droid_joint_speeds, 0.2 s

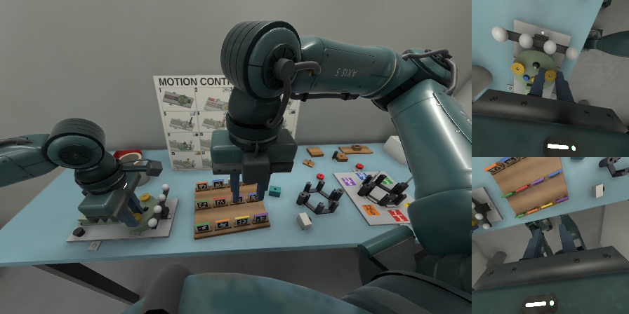R joints 107 38 -76 131 -64 98 -66, 274 -107 177, 0 0 -100, -28 -96 0, 33. L joints 91 42 -87 120 93 -93 -27, 376 133 66, 0 0 -100, -97 26 0, 22. Torso joints 258. Base. Head -19 40. Camera 109 -27 416, 72 -25 -64, -32 -95 0

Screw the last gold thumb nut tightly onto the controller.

[0.03, 0.00, 0.01, -0.01, 0.03, 0.01, 0.00, 0.70, 0.00, 0.00, 0.05, 0.00, 0.02, -0.05, -1.89, 0.89, -0.008, 0.000, 0.000, 0.00, 0.00, 0.00]
